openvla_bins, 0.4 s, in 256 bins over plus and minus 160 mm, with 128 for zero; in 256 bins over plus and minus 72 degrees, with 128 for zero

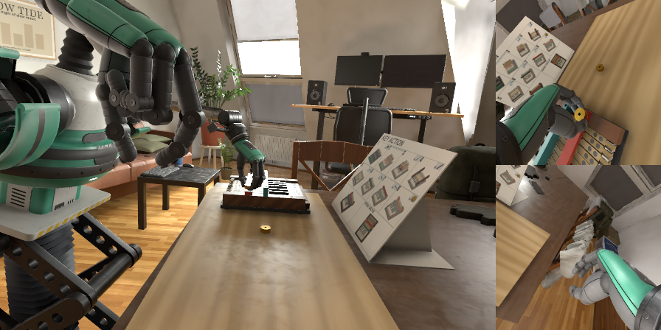R -90 -14 293, -4 98 20, 99 7 -13, 22, tips 15 28 124, 24 65 125, 6 65 125, -10 40 66, -22 39 59. L 2 60 1012, -7 98 20, -78 -18 60, 20, tips 16 -30 124, 23 -65 125, 6 -65 125, -9 -40 61, -20 -40 54. Base. Camera 352, 5 -98 -20

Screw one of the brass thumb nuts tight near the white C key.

128 128 128 128 128 128 59 128 128 128 128 128 128 128 128 128 128 128 128 128 128 128 129 127 129 124 204 144 13 128 128 128 128 128 128 128 128 128 127 127 125 127 127 125 128 128 128
